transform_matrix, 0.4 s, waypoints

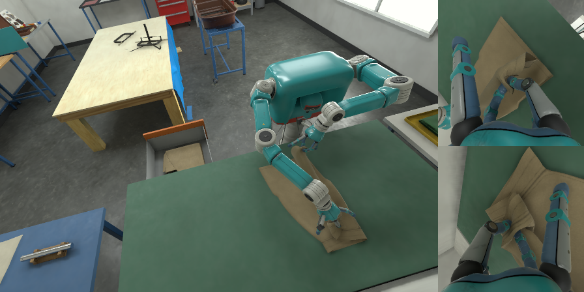R 709 -183 284, 41 41 -81, -91 9 -42, 1, tips 0 -6 123, 84 0 118, 0 8 122, -75 0 122. L 370 -178 395, 1 -44 -90, -100 0 -1, 1, tips 0 0 122, 85 0 118, 0 -14 122, -83 0 119. Base. Camera 914 -621 1190, -65 5 -76, 22 97 -12
right matrix: 0.101 -0.905 0.413 0.709 -0.906 0.088 0.413 -0.183 -0.410 -0.416 -0.812 0.284; gripper: 0.001; thumb: 0.000 -0.006 0.123; index: 0.084 0.000 0.118; middle: 0.000 0.008 0.122; ring: -0.075 0.000 0.122
left matrix: -0.003 -1.000 0.012 0.370 -0.896 -0.003 -0.445 -0.178 0.445 -0.012 -0.896 0.395; gripper: 0.001; thumb: 0.000 0.000 0.122; index: 0.085 0.000 0.118; middle: 0.000 -0.014 0.122; ring: -0.083 0.000 0.119
base: 0.000 0.000 0.000

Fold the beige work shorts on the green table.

right matrix: 0.077 -0.902 0.425 0.708 -0.877 0.141 0.459 -0.185 -0.474 -0.408 -0.780 0.289; gripper: 0.000; thumb: 0.000 0.019 0.105; index: 0.085 0.000 0.118; middle: 0.000 -0.024 0.095
left matrix: 0.002 -1.000 0.019 0.370 -0.901 -0.010 -0.434 -0.178 0.435 -0.016 -0.901 0.395; gripper: 0.000; thumb: 0.000 -0.021 0.104; middle: 0.000 0.017 0.099; ring: -0.085 0.000 0.117
base: 0.000 0.000 -0.001
